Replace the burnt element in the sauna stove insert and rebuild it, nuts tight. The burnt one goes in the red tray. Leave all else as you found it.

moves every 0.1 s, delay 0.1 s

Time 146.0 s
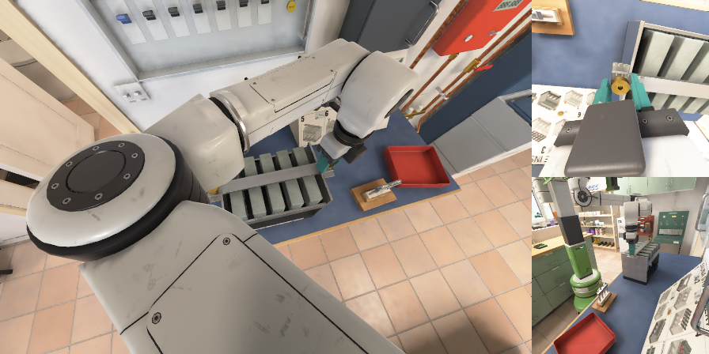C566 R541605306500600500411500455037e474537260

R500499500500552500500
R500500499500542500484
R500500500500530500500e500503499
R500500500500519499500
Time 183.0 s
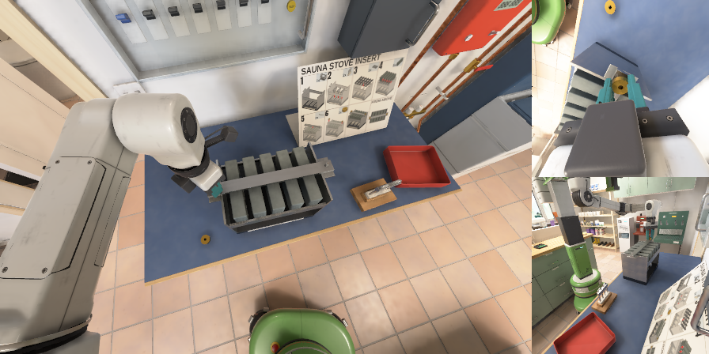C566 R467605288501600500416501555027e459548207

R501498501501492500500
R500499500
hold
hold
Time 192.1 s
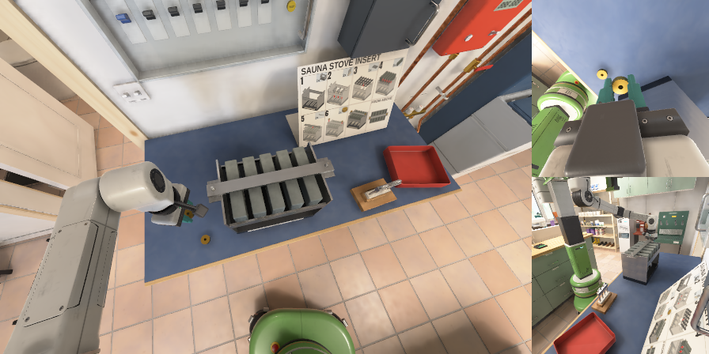C566 R443635277500600500514500599027e461555199

R498553499500531500500e509522513
R500544500500523501500e508520512
R500533500500514501500e507515509
R500522500500506500500e505509507
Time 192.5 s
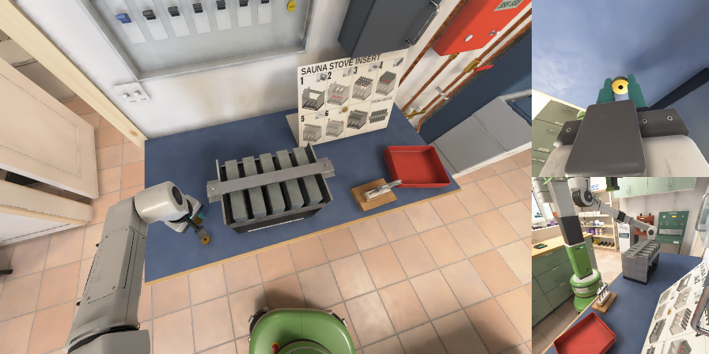C566 R442657277500600500551500586027e465564205

R500512500501502500500e503506504
R501505500
R500501500
hold
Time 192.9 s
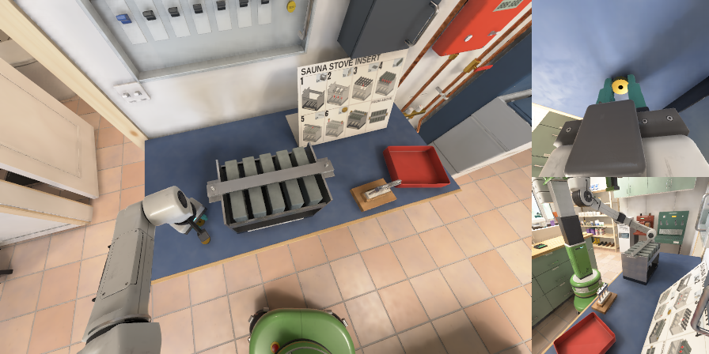C566 R442662277500600500554500584027e466567206

hold
R500500500
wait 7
R500500500500500500515
hold
hold
hold
hold
hold
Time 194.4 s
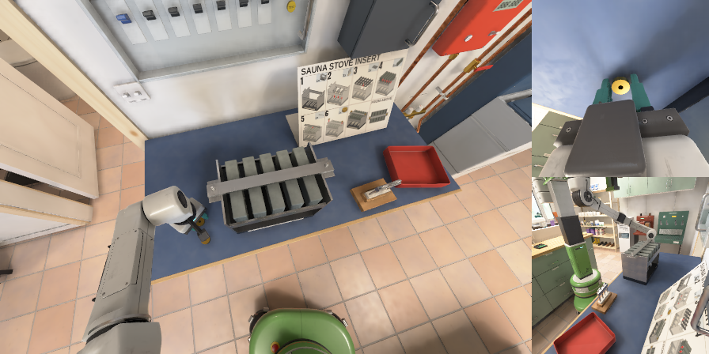C566 R442662277500600500554500584040e466567206

R500497500
R500488500
R500476500500498500500
R501465500500495500500
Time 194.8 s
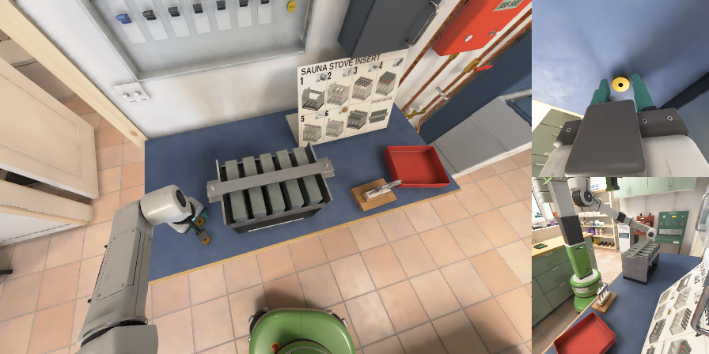C566 R442658277500600500554500584042e466566206

R502456500500492500500e490477489
R502449500500489500500e489473490
R504446501499489500503e490472491
R507445502499489499500e492474492
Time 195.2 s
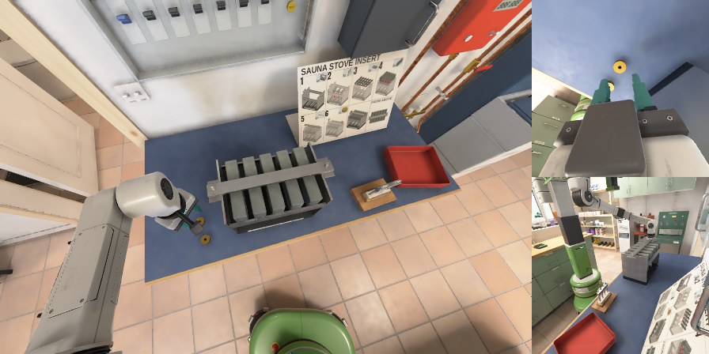C566 R443639277499600500542500591042e462557201

R509445503500488499500e493475493
R513446504500488500500e493473496
R517448505500488500500
R524452508500488500500
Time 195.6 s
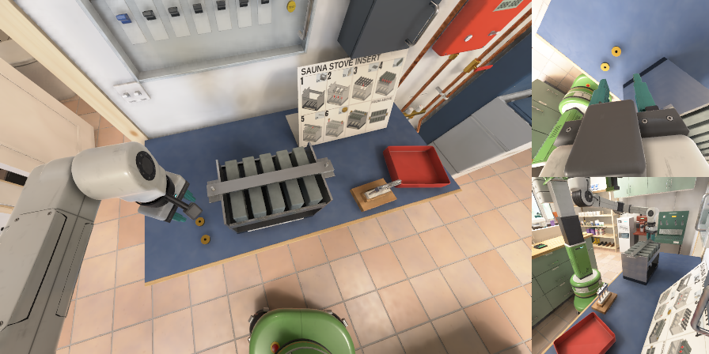C566 R448615279499600500526500597045e459545198

R532459510500489499500
R542472513500489499500e497487512
R549484515500488500500
R552494517499488500500
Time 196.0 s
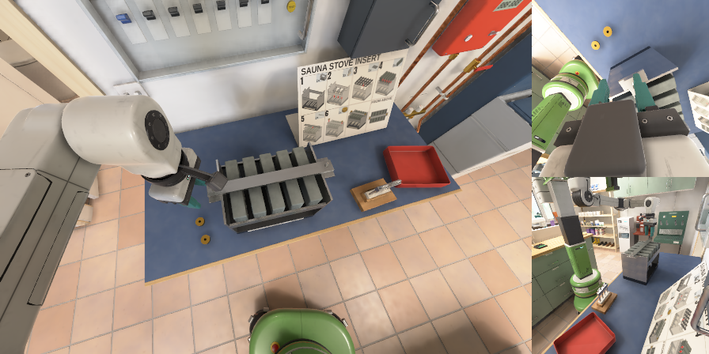C566 R463600284500600501508499600045e457538200

R553499517500488500503
R554500517500488500500e502506530
R553500517500489499500e504506534
R550501516500490499500e505506534
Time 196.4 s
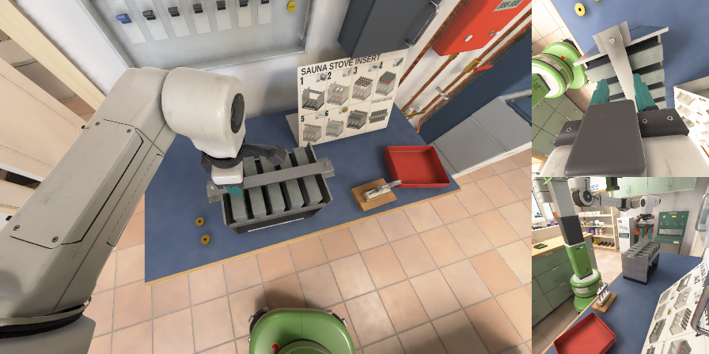C566 R486599291499600500491500600048e457539212

R544501514500490500500e506506532
R533501510500492500500e506505525
R522501507501495500500e504504515
R511501503
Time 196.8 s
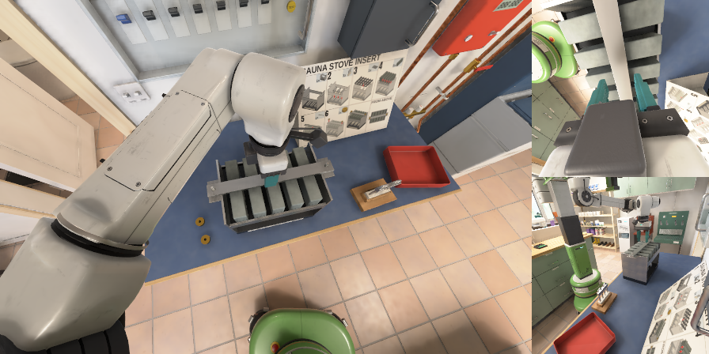C566 R502599297500600500478500598048e460542226

hold
hold
hold
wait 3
R500508500
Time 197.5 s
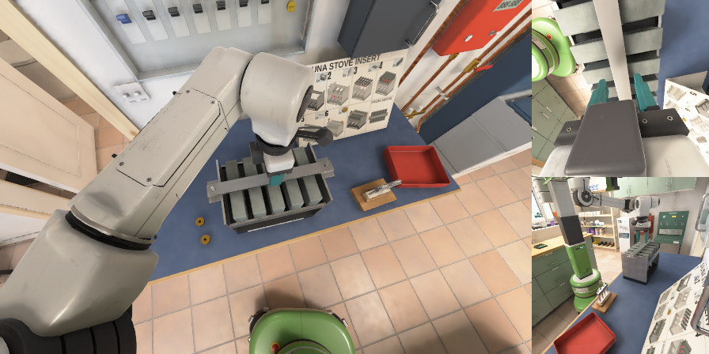C566 R504600297500600500477500597048e460542227

R500517500
R500519500
R500515500
R499510500
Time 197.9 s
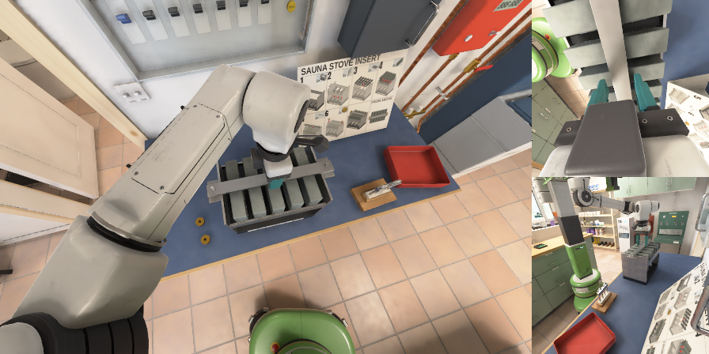C566 R504606297500600500477500597048e461546227

R499507500
hold
hold
R501500500499500500472
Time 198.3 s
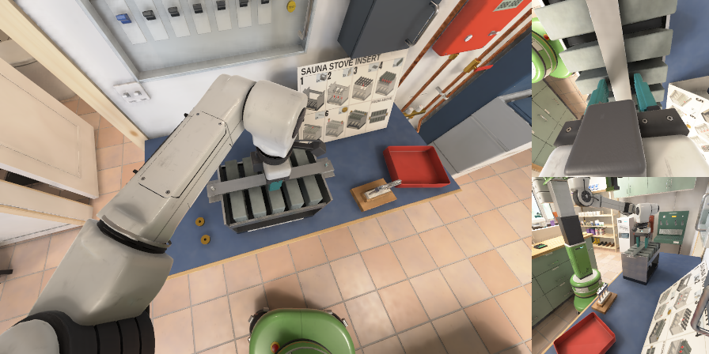C566 R504609297500600500477500597048e461548227

hold
hold
hold
hold
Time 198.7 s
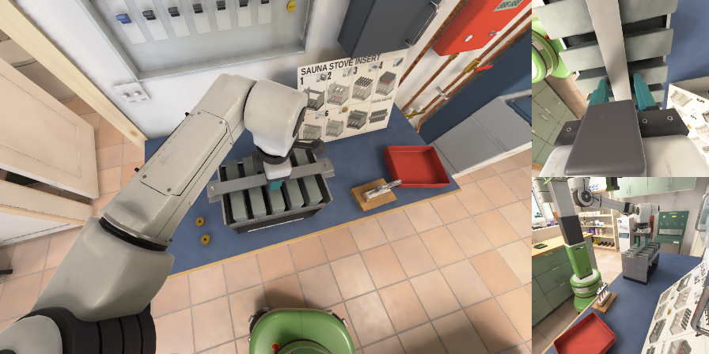C566 R504609297500600499477500597042e461548227

hold
hold
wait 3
R500493500
R500487500
